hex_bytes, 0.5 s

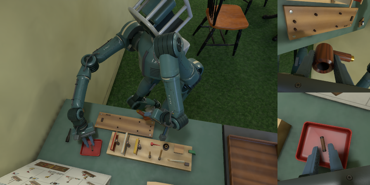R -321 932 253, 16 87 -46, -94 -1 -34, 20. L 14 807 354, -55 73 42, -72 -66 22, 40. Base. Camera 962, -5 85 53, 100 5 0

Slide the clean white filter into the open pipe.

5288724126F8917689A3C800800800800800800B9C800800800
